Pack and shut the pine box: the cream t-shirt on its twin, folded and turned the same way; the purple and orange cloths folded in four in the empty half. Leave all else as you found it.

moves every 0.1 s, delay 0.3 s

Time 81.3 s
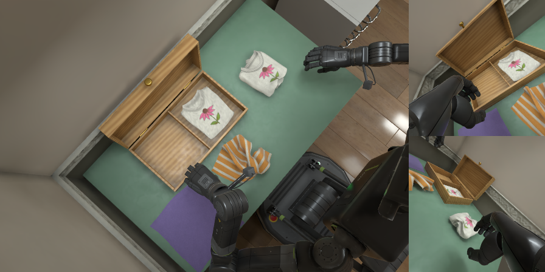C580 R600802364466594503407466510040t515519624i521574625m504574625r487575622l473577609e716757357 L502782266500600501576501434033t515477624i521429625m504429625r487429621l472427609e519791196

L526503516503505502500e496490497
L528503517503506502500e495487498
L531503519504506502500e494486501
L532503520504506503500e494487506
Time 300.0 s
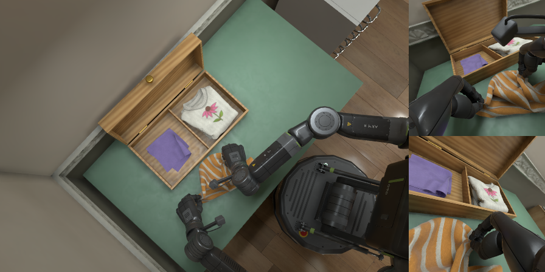C580 R523829286497600500473499596000t515536623i524546624m506545624r490543556l478542551e594769309 L496822247525593527566504425000t515459624i524452625m506453624r490457556l478458551e561781168

R507477500501493502500 L503484499497498505500
R507477499501493502500 L503484499497498505500e499489493
R506476500501493502500 L503482499497498505500
R506475500501492502500e503483513 L502480498497498505500
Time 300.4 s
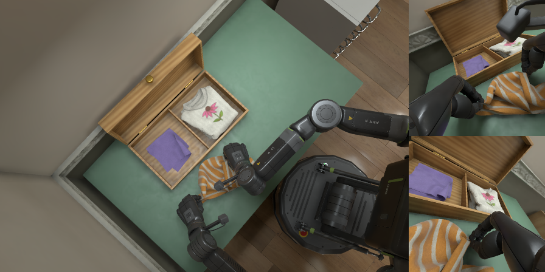C580 R525822286494600501465497594000t515537623i524546624m506545624r490543556l478542551e595765314 L496817246520595524567504426000t515459624i524452625m506453624r490457556l478458551e561779165

R507474500501492502500 L503479498497498505500
R508473499501492502500 L503476498497497505500
R508472498501491501500 L504474498497497505500
R508472499501491501500 L503473498497497504500
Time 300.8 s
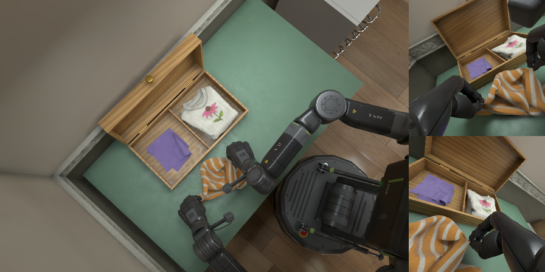C580 R526812285491600502455494589000t515537623i524546624m506545624r490543556l478542551e596759320 L496810245512597520569506428000t515459624i524451625m506453624r490457556l478458551e561774162

R508471499501491501500 L503474497497497504500
R508472499501491501500 L503473497498496505500
R508471499501491501500e505482509 L504473497498496505500
R508471498500491501500 L504473498498497505500
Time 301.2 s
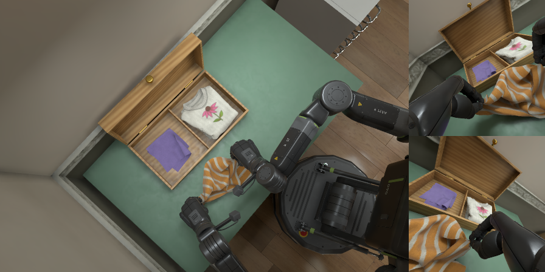C580 R529801285489599502445492583000t515537623i524546624m506545624r490543556l478542551e598753325 L497800244506598516572507431000t515459624i524451625m506453624r490457556l478458551e560769160

R508471499500491501500 L503473498497497504500
R507472499501492501500 L503473498497497504500
R506472500501494501500 L503472499498498504500
R504472500501496501500 L503473499
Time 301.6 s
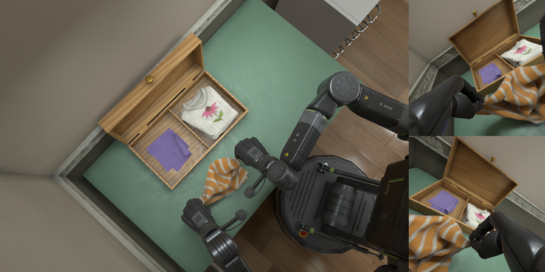C580 R532790284487599501435490575000t515538623i524546624m506545624r490543556l478542551e600746330 L497789242499599513575510434000t515459624i524451625m506453623r490457556l478458551e560765159

R504472500501496500500 L502472499499500502500e499486501
R504473499501497500500 L502474499499500502500
R504475500501497500500e503485499 L502474499499500503500
R504476500501497501500e504484500 L502476499499500502500
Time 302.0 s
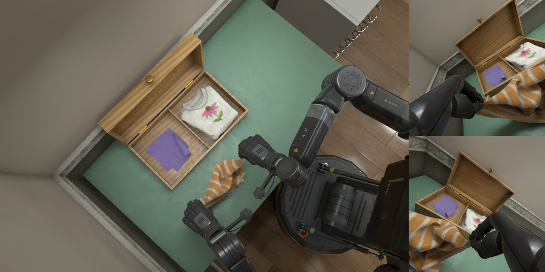C580 R533779284486599502429488570000t515538623i524546624m506545624r490543556l478542551e602741331 L498779242495599511575512435000t515459624i524452625m506454623r490457556l478458551e560760159

R504477501501497501500 L502476500499500502500
R503479500501498501500 L502479500499500502500
R503480500501498500500 L502479500499500502500
R503483500501498500500 L502483500499499502500
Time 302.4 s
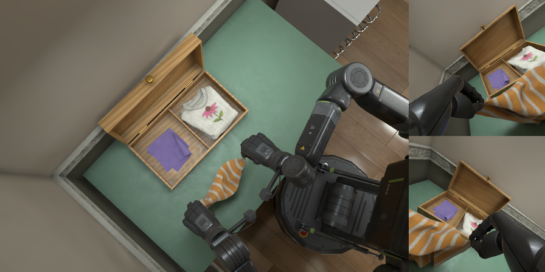C580 R534770283485599503427487567000t515538623i524546624m506545624r490543556l478542551e604735331 L498770241492599510575513435000t515459624i524452625m506454623r490457556l478458551e559756160

R503489501 L502489500
R502495501
hold
hold
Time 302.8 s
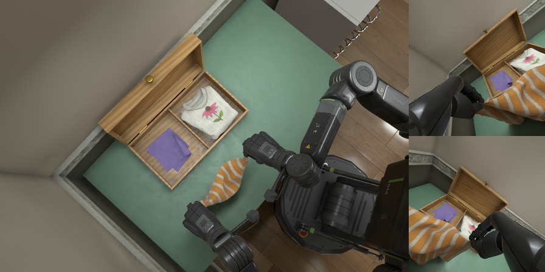C580 R535763283485599504425486565000t515538623i524546624m506545624r490543556l478542551e604732331 L498763241489599509575514436000t515459624i524452625m506454623r490457556l478458551e559753161

hold
hold
L503499501
hold
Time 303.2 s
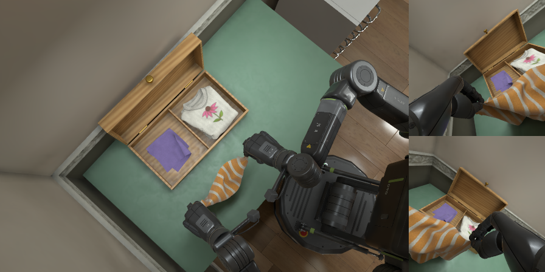C580 R535763283485599504425486565000t515539623i524546624m506545624r490543556l478542551e604732331 L498763241489599509575514436000t515458624i524452625m506454623r490457556l478458551e559753161

hold
hold
hold
L501498501
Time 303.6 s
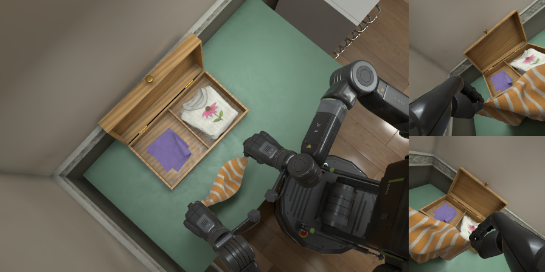C580 R535763283485599504425486565000t515539623i524546624m506545624r490543556l478542551e604732331 L498763241489599509575514436000t515458624i524452625m506454623r490457556l478458551e559753161

hold
hold
hold
hold
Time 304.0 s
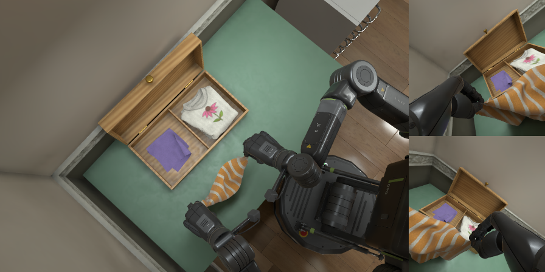C580 R535763283485599504425486565000t515539623i524546624m506545624r490543556l478542551e604732331 L498763241489599509575514436000t515458624i524452625m506454623r490457556l478458551e559753161

hold
hold
Lt505465481
Rt505531484
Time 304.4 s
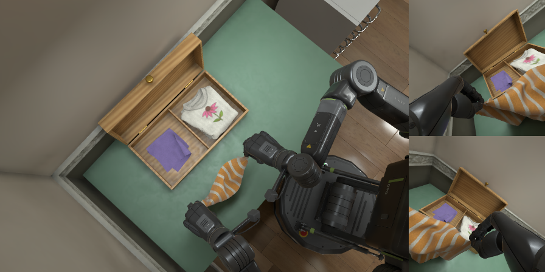C580 R535763283485599504425486565000t515539623i524546624m506545624r490543556l478542551e604732331 L498763241489599509575514436000t515458624i524452625m506453624r490457556l478458551e559753161

hold
hold
hold
hold
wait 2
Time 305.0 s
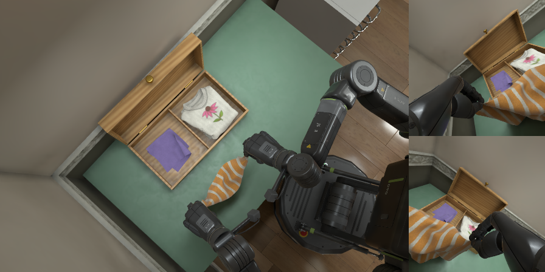C580 R535763283485599504425486565000t515539623i524546624m506545624r490543556l478542551e604732331 L498763241489599509575514436000t515458624i524451625m506453624r490457556l478458551e559753161

hold
hold
hold
hold
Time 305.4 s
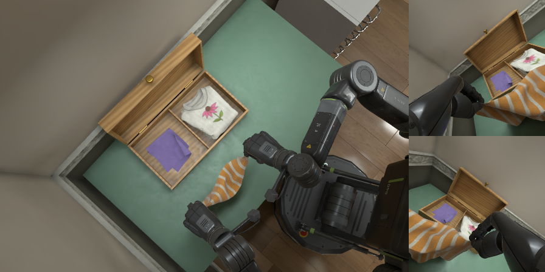C580 R535763283485599504425486565000t515539623i524546624m506545624r490543556l478542551e604732331 L498763241489599509575514436000t515458624i524451625m506453624r490457556l478458551e559753161

hold
hold
hold
hold
R501499502 L500498500
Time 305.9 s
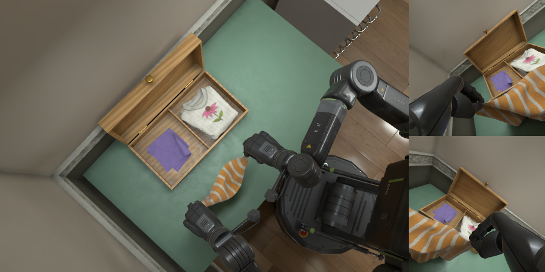C580 R535763283485599504425486565000t515540623i524545624m506545624r490543556l478542551e604732331 L498763241489599509575514436000t515458624i524451625m506453624r490457556l478458551e559753161

R502498503501500499500 L499498500
R502498505e502495501 L498497500
R502497505501500499500e503492500 L498497500
R502497505501500499500e504490500 L497497499
R502496504e503492500 L498497499
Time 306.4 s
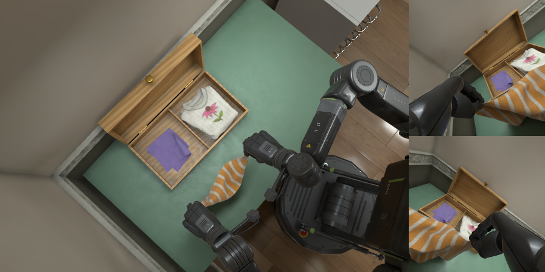C580 R535763284486599505425486565000t515540623i524545624m506545624r490543556l478542551e605731331 L497763241489599509575514436000t515458624i524451625m506453624r490457556l478458551e559753161

R502499502501500499500e502496500
hold
hold
hold
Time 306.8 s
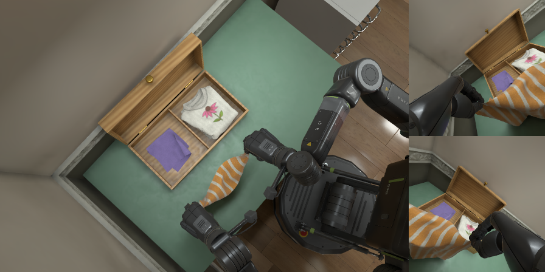C580 R535762286487599506425486565000t515540623i524546624m506545625r490543556l478542551e606728331 L496762240489599509575514436000t515458624i524451625m506453624r490457556l478458551e559752162

hold
hold
hold
R502499501
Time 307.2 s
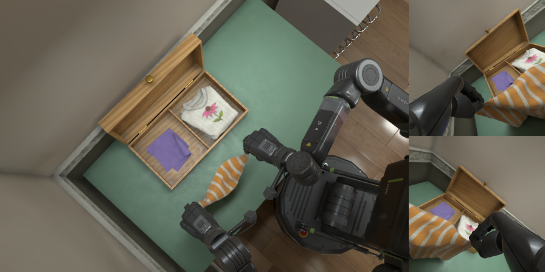C580 R535762286487599506425486565000t515540623i524546624m506545625r490543556l478542551e606728331 L496762240489599509575514436000t515457624i524451625m506453624r490457556l478458551e559752162

hold
hold
R501499501
R501499501
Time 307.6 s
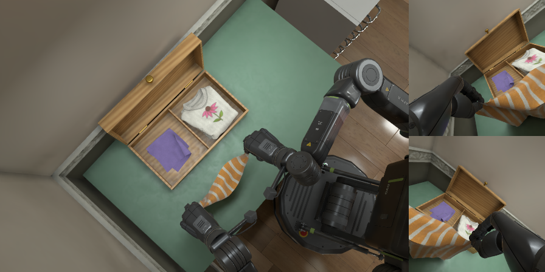C580 R535763286487599507425486565000t516540623i524546624m506545625r490543556l478542551e606728331 L496763240489599509575514436000t515457624i524451625m506454624r490457556l478458551e559752162

hold
hold
hold
hold
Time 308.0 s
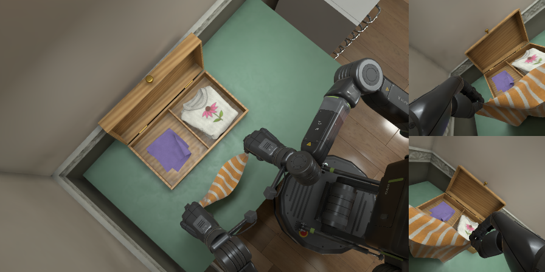C580 R535763286488599507425486565000t515540623i524546624m506545625r490543556l478542551e606728331 L496762240489599509575514436000t515457624i524451625m506454624r490457556l478458551e559752162

hold
hold
hold
hold
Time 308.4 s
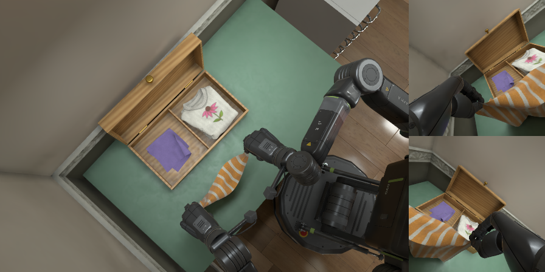C580 R535763286487599507425486565000t516540623i525546624m506545625r490543556l478542551e606728331 L496763240489599509575514436000t515457624i524451625m506454624r490457556l478458551e559752162

hold
hold
hold
hold
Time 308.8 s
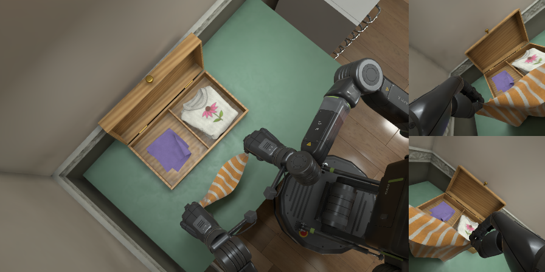C580 R535763286487599507425486565000t516540623i524546624m506545625r490543556l478542551e606728331 L496762240489599509575514436000t515457624i524450626m506454624r490457556l478458551e559752162

L501498501
hold
R498499504 L498498503
R494499508500500501500 L493499507
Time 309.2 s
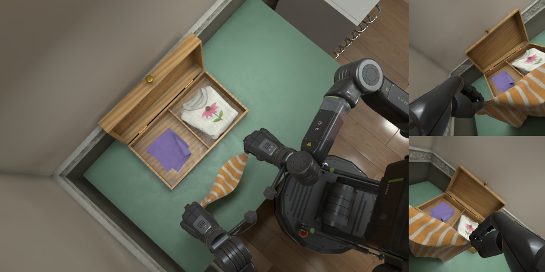C580 R535763286487599507425486565000t516540623i524546624m506545625r490543556l478542551e606728331 L496762240489599509575514436000t517458624i525448626m506454624r490457556l478458551e559752162

R489499513 L487499512
R485499517499500501500 L484499516
R483499519 L482499518
R483499519499500501500t503523487m499493495 L482499517
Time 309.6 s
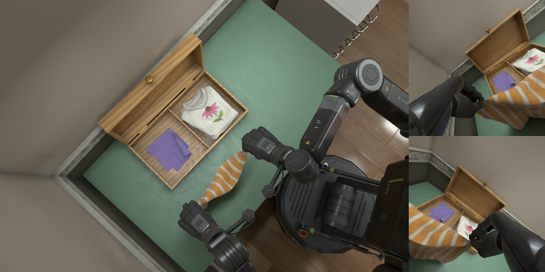C580 R533762288487599507425486565000t517541623i525547625m506545625r490543556l478542551e606729332 L493762242489599509575514436000t517457624i525448626m506453624r490457556l478458551e557752165

R485498516 L484499515i492523489
R488499514 L487498512
R495502507500500501500t504519490i495489494m500500498 L494501506e499497509
R503508500 L502507499501500501500e502504493
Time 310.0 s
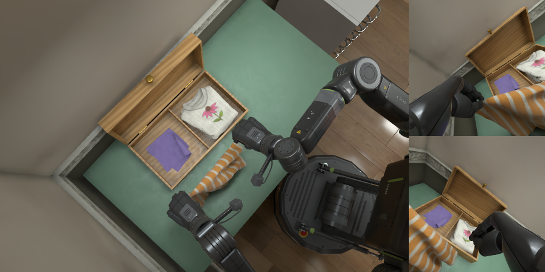C580 R525763295486599505425486565000t515548620i524546624m505536619r490543556l478542551e606731333 L485763249490599509575514436000t517456624i526447627m506454624r490457556l478458551e555751175

R508511494501500502500t504521488i495487493m500499498 L508511494502500502500
R510513492502500502500t504516491i496487493m500501500r500501498l500501499 L510514491
R510514492502500502500t502508495i498491496m499504502l500501498 L511514492501500502500
R511515492t500499499i499496499m499507505r500501498e500504502 L512514492501500502500
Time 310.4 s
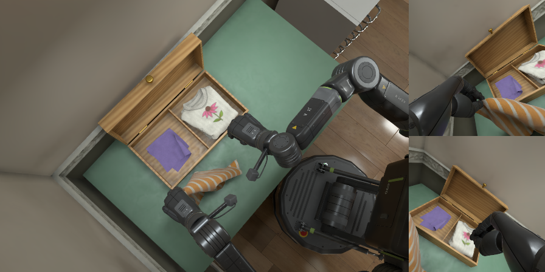C580 R525765296485599506425485565000t515549620i523548625m505537618r490543556l478542551e606732334 L484765249488599510575515436000t517456624i527447627m506454624r490457556l478458551e555751174

R512514491501500501500t499491502i500501501m499510507r499501498l500501498e499503500 L512514491
R514513490501500502500t499489503i500501501m499511508r499500501l500500501e499503500 L513513489501500501500
R515513489501500502500t498490503m499511507r500499503l501498503 L514513489502500501500
R515514489501500502500r500498505l501498504 L515514489502500502500
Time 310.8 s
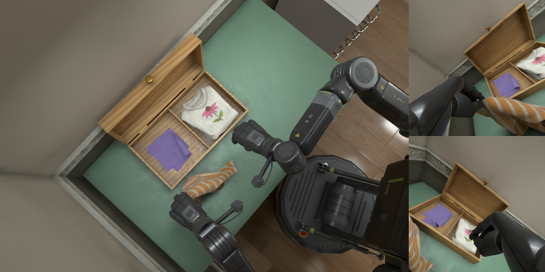C580 R528771293483598508426482564000t515548619i525550626m505538618r490544554l478543549e606734335 L489771246486598511575518436000t517456624i527447627m506454624r490457556l478458551e557756166

R514515489501499501500t497491502l501498504 L514515489
R514516489t497491502r500499503 L514515490501501501500
R514516489501498500500i501500500m498511507 L514515490
R514516489501498501500i500499500l501500501 L515516489501500501500
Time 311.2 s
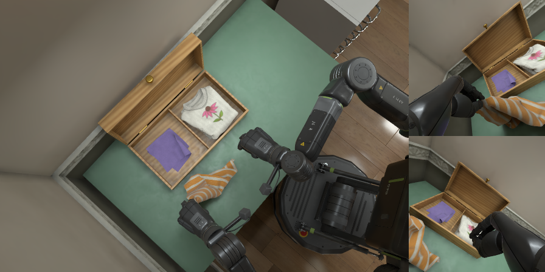C580 R534777288480598509426479564000t516546620i525551626m505538619r490542558l478541553e605736335 L494777241484598513574521437000t517456624i527446627m506454624r490457556l478458551e561761157

R515517489501498501500m499503502 L515516488
R515517489501498501500t499494502i499501501m501502501r500499506l500499506 L515516489
R514517489501498501500t500497502i499501500l500499505e497505497 L514516489
R514517489500498501500 L514517489501500501500
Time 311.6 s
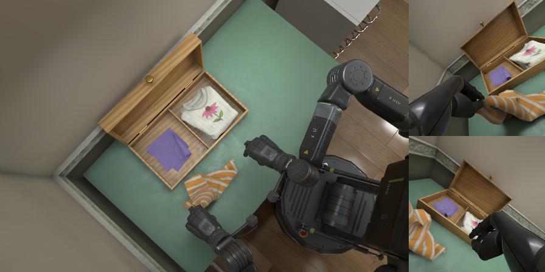C580 R539784284479597510424477562000t514538621i525551626m503549626r490542560l479540554e604739334 L499784237483597515574523437000t517456624i527446627m506454624r490457556l478458551e565764150

R514516489500498501500t501501501m501501500 L514517489
R515517489501498500500t501502501i501502501 L515517489
R514516489501498500500t501503500i501503501m501500499 L514516489
R514516489500498500500t501504500 L514516489500500500500
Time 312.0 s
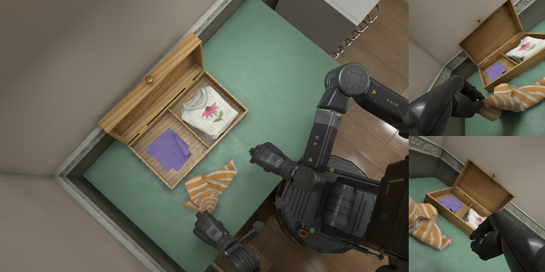C580 R544792279477597510423476559000t514535624i523548625m505551626r490541566l478539559e603742333 L504792232482597516574524437000t517456624i527446627m506454624r490457556l478458551e570767143

R514516489500498500500t501504501 L513515489
R514515490500498501500t501504501i499500500m501500500 L514515489500500501500
R513515490500498501500t500505500 L514515490
R513515490500498500500t501512495i498494497m500495497r500500499l501500499e495506491 L513514490
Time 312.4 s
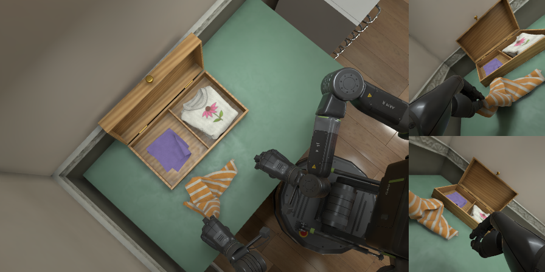C580 R550798274477597510421475557000t515539624i524551626m506551625r490541566l478539559e601746331 L509798228481597516574524437000t517456624i527446627m506454624r490457556l478458551e575768137

R512515490t502517493i498491496m499492495r500500497l501500497 L512514490e511497488
R512513491500498500500t501511496i499494498m499494497 L512514491501500500500
R512512491t501504499i499498499m500498499r500500497l501500497 L512512491
R512513492500499501500t501502499i499499499r500500497l501500498 L512513491
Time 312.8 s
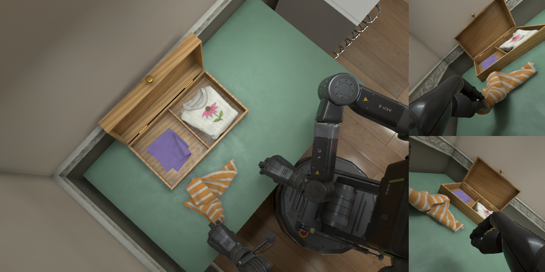C580 R555805270476597510420475555000t515543624i524549625m506550625r490541564l479539558e599749328 L515805223481597516574525437000t517456624i527446627m506454624r490457556l478458551e580769132

R511512492501499501500t501502499l500500498 L511512492
R510511492m500498499r500501498l500501499 L510511493
R507507495500499500500 L507507495
R504503498r500501500l500501500 L504502498
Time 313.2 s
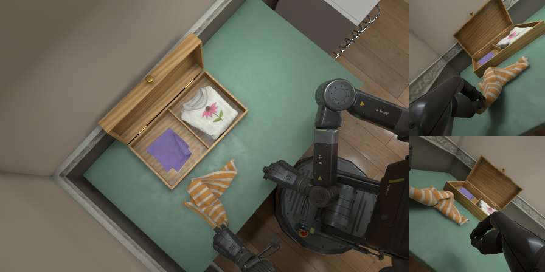C580 R559810267475596510419474553000t515542624i524550625m506550625r490540561l479539555e598753325 L519810220480597517573526437000t517456624i527446627m506454624r490457556l478458551e584768128

hold
hold
hold
hold
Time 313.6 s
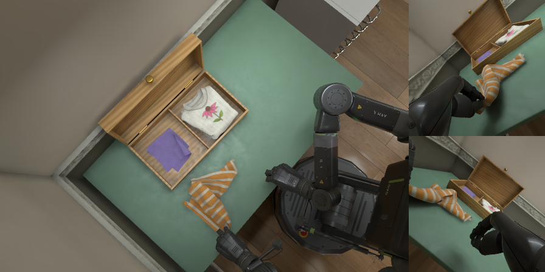C580 R560813265475596510419474552000t515542624i524550625m506550625r490541560l479540554e597754324 L520812218481597517573526437000t517456624i527446627m506454624r490457556l478458551e586768126

hold
hold
hold
hold
hold
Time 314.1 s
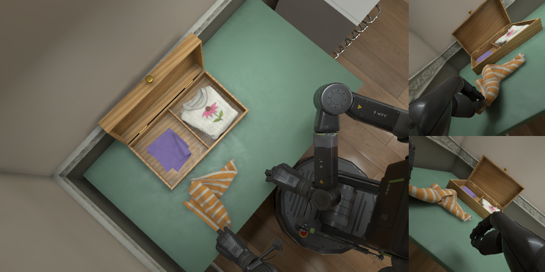C580 R560813265475596510419474552000t515542624i524550625m506550625r490541560l479540554e597754324 L520812218481597517573526437000t517456624i527446627m506454624r490457556l478458551e586768126

hold
hold
hold
Lt503467481
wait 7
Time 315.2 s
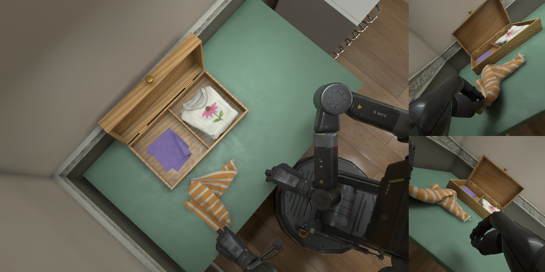C580 R560813265475596510419474552000t515542624i524550625m506550625r490541560l479540554e597754324 L520812218481597517573526437000t517456624i527446627m506454624r490457556l478458551e586768126

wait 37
L506501498499500500500
L511504496498500499500
L515506494498500498500
L516507494498500497500
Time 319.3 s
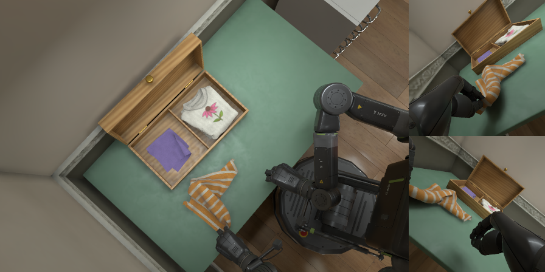C580 R560813265475596510419474552000t515542624i524550625m506550625r490541560l479540554e597754324 L520812218481597517573526437000t517455623i527446627m506454624r490457556l478458551e586768126

L517508493497500497500
L519509493497500497500
L520509492497500497500
L521508492497500497500
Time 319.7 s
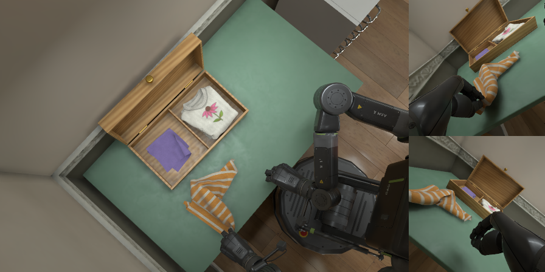C580 R560813265475596510419474552000t515542624i524550625m506550625r490541560l479540554e597754324 L526815216484598514574522437000t517455623i527446627m506454624r490457556l478458551e589767124

L520508492497500497500
L520507493497500497500
L519507494498500497500
L518506494498500497500
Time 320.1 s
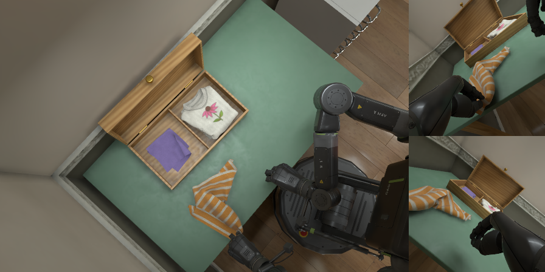C580 R560813265475596510419474552000t515542624i524550625m506550625r490541560l479540554e597754324 L534819212488599510575516436000t517455623i527446627m506454624r490457556l478458551e592765121

L516506495498500497500
L513504495498500498500
L509502498
L504500499
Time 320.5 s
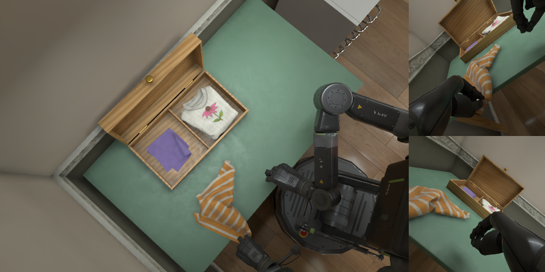C580 R560813265475596510419474552000t515542624i524550625m506550625r490541560l479540554e597754324 L541823210492599507576511435000t517455623i527446627m506454624r490457556l478458551e595763119

hold
hold
hold
Lt502472485i491521491m499511492
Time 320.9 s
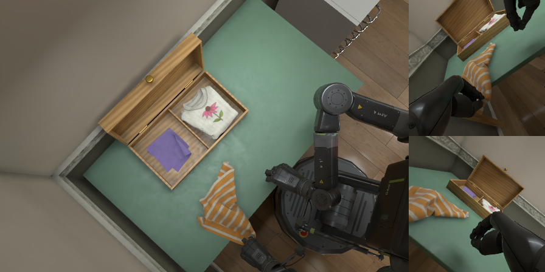C580 R560813265475596510419474552000t515542624i524550625m506550625r490541560l479540554e597754324 L544824209493600506576509435000t517455623i527446627m506453624r490457556l478458551e596763119

Lt500490494i495507496m500498497r500501502l500501501
Lt498512500i498490500m501484500r500502505l500501504
Lt497521502i498485500m500480501r500502509l501502505
Lt496525502i498485498m501479502
Lt498514501i498492499m500490501l500500502
Lt500504500i499498499m500498500r500500502l500500502
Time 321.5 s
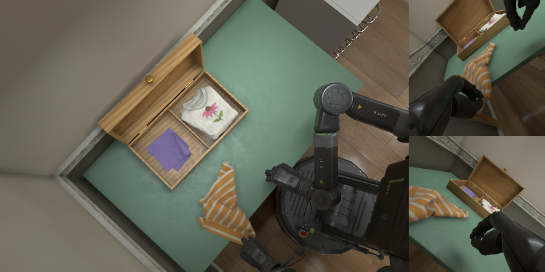C580 R560813265475596510419474552000t515542624i524550625m506550625r490541560l479540554e597754324 L544824209493600506576509435002t517459622i525441626m506444624r490459560l478459554e596763119

Lt500499500
Li500501500l500500502
Lt500499500
hold
